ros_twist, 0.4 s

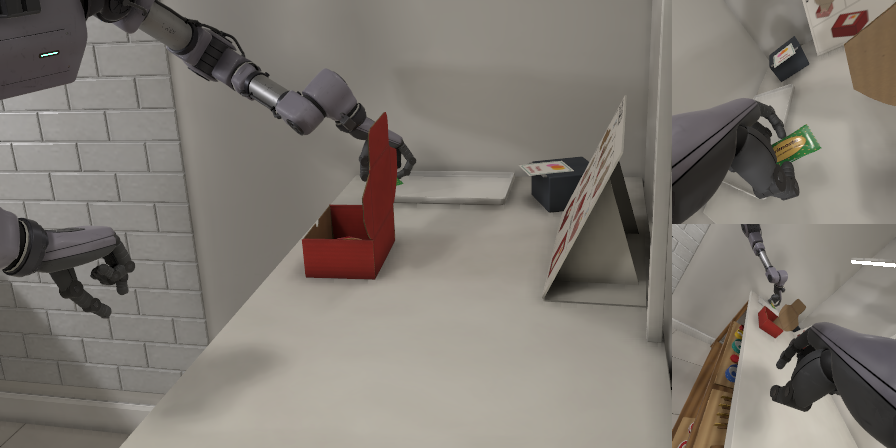R 476 -199 161, 13 37 -92, -2 93 37, 13, tips 15 27 124, 22 66 125, 5 44 74, -11 40 66, -27 38 59. L 380 584 72, 0 1 -100, -59 -81 -1, 21, tips 16 -22 108, 23 -71 109, 5 -44 66, -12 -42 59, -27 -39 54. Base. Camera 1304 -819 588, -57 75 -34, 81 58 -8

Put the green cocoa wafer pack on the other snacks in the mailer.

right_twist: {linear: {x: 0.000, y: 0.000, z: 0.000}, angular: {x: 0.00, y: 0.00, z: 0.00}}
right_gripper: {position: 0.013}
right_thumb: {thumb_x: 0.000, thumb_y: 0.000, thumb_z: 0.000}
right_index: {index_x: 0.000, index_y: 0.000, index_z: 0.000}
right_middle: {middle_x: 0.000, middle_y: 0.000, middle_z: 0.000}
right_ring: {ring_x: 0.000, ring_y: 0.000, ring_z: 0.000}
right_little: {little_x: 0.000, little_y: 0.000, little_z: 0.000}
left_twist: {linear: {x: -0.010, y: -0.177, z: 0.047}, angular: {x: 0.00, y: 0.00, z: 0.64}}
left_gripper: {position: 0.005}
left_thumb: {thumb_x: 0.000, thumb_y: 0.000, thumb_z: 0.000}
left_index: {index_x: 0.000, index_y: 0.000, index_z: 0.000}
left_middle: {middle_x: 0.000, middle_y: 0.000, middle_z: 0.000}
left_ring: {ring_x: 0.000, ring_y: 0.000, ring_z: 0.000}
left_little: {little_x: 0.000, little_y: 0.000, little_z: 0.000}
cmd_vel: {linear: {x: 0.000, y: 0.000}, angular: {z: 0.000}}
